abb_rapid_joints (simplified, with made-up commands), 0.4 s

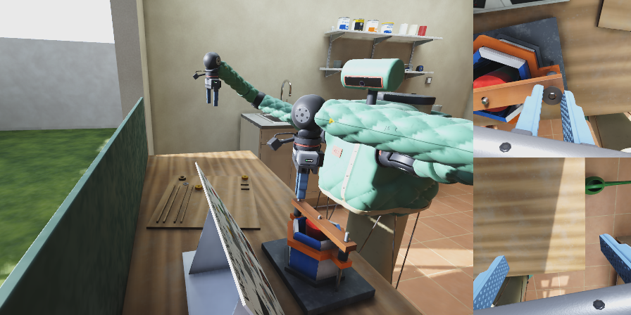R joints 132 80 -101 110 -72 116 -147, 568 -558 1175, 0 0 -100, 0 -100 0, 110. L joints 119 63 -101 126 108 -94 35, 587 280 1043, 0 0 -100, -46 -89 0, 23. Torso joints 530. Camera 991 786 1344, -37 -87 -32, -92 38 3
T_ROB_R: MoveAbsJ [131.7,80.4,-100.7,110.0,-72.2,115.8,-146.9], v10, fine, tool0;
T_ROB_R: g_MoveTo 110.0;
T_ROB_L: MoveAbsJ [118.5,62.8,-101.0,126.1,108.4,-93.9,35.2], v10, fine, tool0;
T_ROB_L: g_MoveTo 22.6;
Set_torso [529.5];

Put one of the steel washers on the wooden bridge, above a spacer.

T_ROB_L: MoveAbsJ [118.4,63.0,-102.7,126.7,107.3,-92.5,35.2], v40, fine, tool0;
T_ROB_L: g_MoveTo 0.4;
